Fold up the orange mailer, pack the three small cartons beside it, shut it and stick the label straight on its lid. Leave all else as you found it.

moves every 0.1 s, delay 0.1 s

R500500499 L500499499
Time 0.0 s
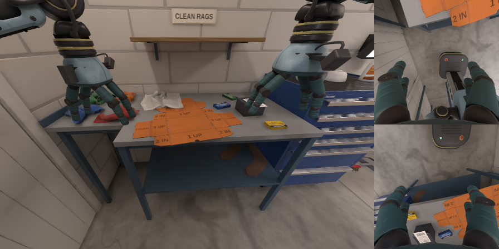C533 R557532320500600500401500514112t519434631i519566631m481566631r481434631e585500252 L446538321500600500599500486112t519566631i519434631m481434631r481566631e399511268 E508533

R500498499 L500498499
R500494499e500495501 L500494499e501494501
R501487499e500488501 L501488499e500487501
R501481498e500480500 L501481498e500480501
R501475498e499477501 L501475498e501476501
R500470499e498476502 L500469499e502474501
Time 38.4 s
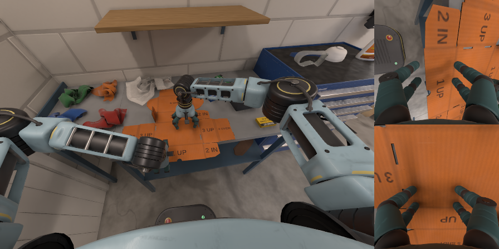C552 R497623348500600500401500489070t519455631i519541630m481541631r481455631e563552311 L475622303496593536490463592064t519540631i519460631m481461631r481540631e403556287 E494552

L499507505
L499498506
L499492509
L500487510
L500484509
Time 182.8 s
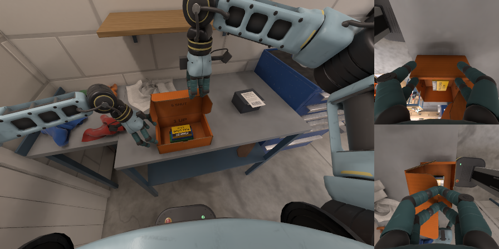C552 R508568336500600500519500402000t518498628i519506631m481508632r481500628e576525305 L462606322539592508480500598075t519546631i519454631m481455631r481546631e384547268 E494552

R501526504t500504499i500486494m500483493r500508497 Lm500495500
R501516504t500504499i500487494m500484493r500508497 Lr500501500
R501503503t500505498i500485493m500483492r500510496
R502486502t500506498i500483492m500481491r500511495 Lm500495501
R501472503t500507497i500482491m500480490r500512494 Lm500495501
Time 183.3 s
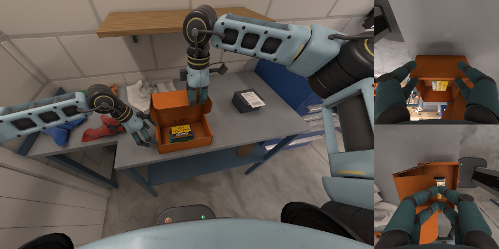C552 R508575337500600500519500402000t518497629i519508632m481509633r481499629e577529306 L462607322539592508479500598075t519546631i519454631m481454630r481545631e384547268 E494552

R500466507i500481490m500479489r500513493
R499466513i500482491m500480490
R498469520t500502499i500489494m500487493r500506497
R501474521t500492501i500501498m500500497r500492501
R509481514t500488501i500507499m500506498r500487501
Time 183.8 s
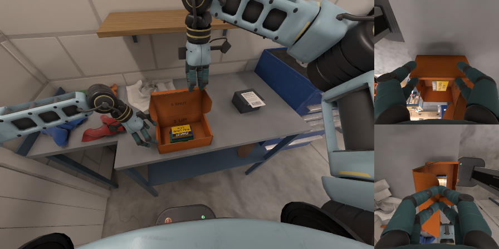C552 R507560342500600499519499402000t518497630i519508632m481509633r481498629e572524305 L462607322539592508480500598075t519546631i519454631m481454631r481546631e384547268 E494552

R519486505t500489501r500488501 Lm500495501r500502501
R526490499t500490501i500510500m500510500r500488501e519494493
R527494498t500492500i500509500m500509500r500490500 Lr500502502
R525498502t500493500i500508500m500508500r500492500
R523501506499497502500t500493500i500508500m500508500r500492500
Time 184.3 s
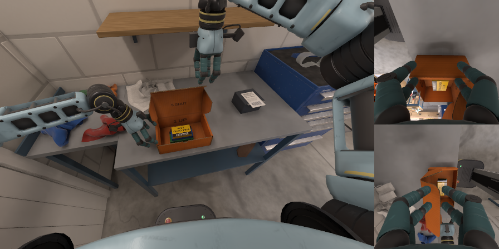C552 R515555344500600500519500402022t518481631i519519631m481519631r481481631e575521303 L462607322539592508480500598075t519546631i519454631m481454631r481546631e384547268 E494552

R522504509498492505500 Lm500494501r500502501
R520508510497486509500t500494500i500507500m500507500r500493500
R518511512497483511500
R517514514496482511500t500494500i500506500m500506500r500494500
R517517517496482511500
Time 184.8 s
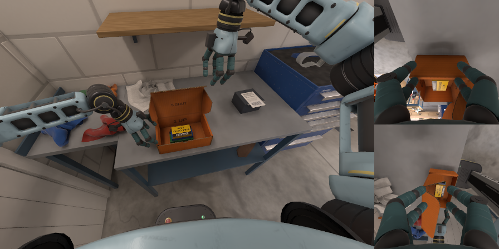C552 R523558348489599495536500407039t518472631i519528631m481528631r481472631e583525302 L462607322539592508480500598075t519546631i519454631m481454631r481545631e384547268 E494552

R517518518496482511500t500494500i500506500m500506500r500494500
R517519519496482511500 Lr500503501
R518519519496483511500t500496500i500504500m500504500r500496500
R519519520497483511500t500498500 Lr500503500
R517518517497485510500
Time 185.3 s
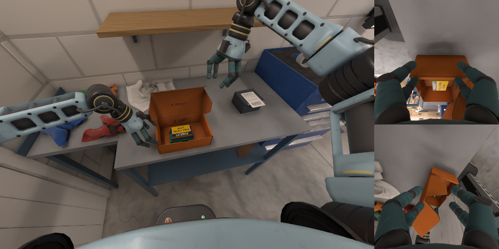C552 R530566356475595483561502421052t518465631i519534631m481534631r481466631e585533304 L462607322539592508480500598075t519546631i519454631m481454631r481545632e384547268 E494552

R511512511498490506500 Lr500504500
hold
R502501501501499501500
hold
Lm500494500
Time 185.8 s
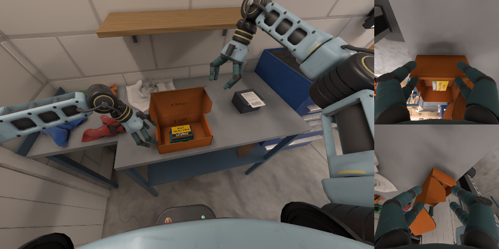C552 R533569359470593478569505428054t518465631i519535631m481535631r481465631e583537305 L462607322539592508480500598075t519546631i519454631m481454631r481546631e384547268 E494552

hold
R499507500501501502500
R493522498503502509500
R486532496505502513500 Lr500504500
R480529495505502512500
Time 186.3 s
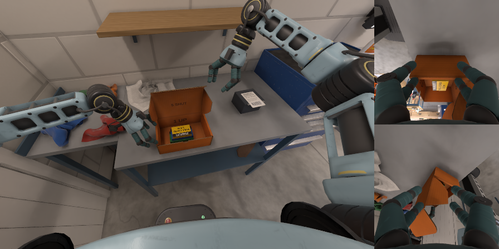C552 R531574359465592481568511427054t518465631i519535631m481535631r481465631e586539305 L462607322539592508480500598075t519546631i519454631m481454631r481546631e384547268 E494552

R476519494504501509500
R473509494502499505500 Lr500505501
R476504492502498503500
R485502489504498504500
R495502485507498506500
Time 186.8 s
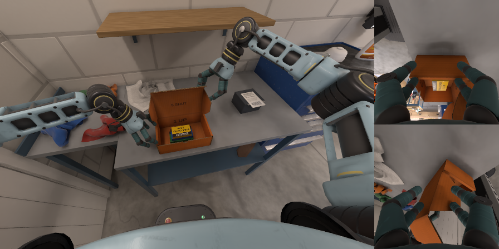C552 R520580356455588486566522429054t518465631i519535631m481535631r481465631e590544304 L462607322539592508480500598075t519546631i519454631m481454631r481546631e384547268 E494552

R502504483508498508500 Lm500493500
R504505482509497508500
R504506482509496509500
R504507482510495509500
R504508483510494509500
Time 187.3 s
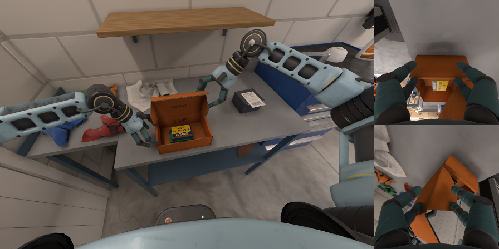C552 R519582348445584496566539436054t518465631i519535631m481535631r481464631e600548297 L462607322539592508479500598075t519546631i519454631m481454631r481546631e384547268 E494552

R505510483509494508500
R504511482508493508500 Lr500506500
R504511484507493506500
R503508490r500503500
R502504496
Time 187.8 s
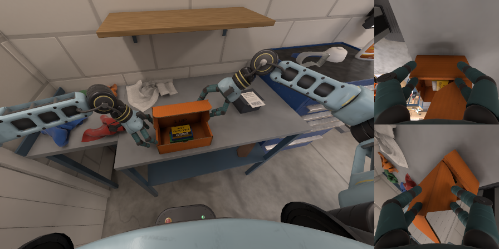C552 R520585341436577501566555449054t518465631i519535631m481535631r481462631e610552288 L462607322539592508480500598075t519546631i519454631m481454631r481547631e384547268 E494552

Rr500505500
R500501499 Lm500494501
Rr500507500 Lr500504500
R500501498498500497500e498495503 Lr500503500
R501500496494501491500r500508500
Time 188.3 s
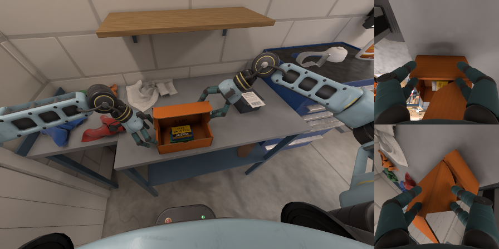C552 R521586340436577501566556449054t518465631i519535631m481535631r481462631e611553287 L462607322539592508480500598075t519546631i519454631m481454631r481547631e384548268 E494552

R502499493490502486500
R503498491488502482500r500508500
R504498491487503481500r500509500 Lm500494501r500502501
R504498492486504482500
R504498492485506484500 Lr500500501
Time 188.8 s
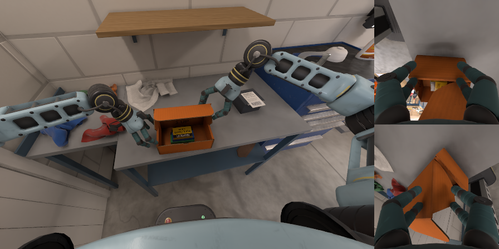C552 R522585336454588490573532440054t518465631i519535631m481535631r481465631e606548292 L462607322539592506480502598075t519546631i519454631m481452631r481549631e384548268 E494552

R504498492484507485500r500507500 Lm500496501r500498500
R505498493483508486500 Lm500498502r500497500
R505498493483509487500r500504500 Lm500500502
R505498494483510487500 Lm500503502r500497499
R505498495484510487500r500502500 Lm500506502
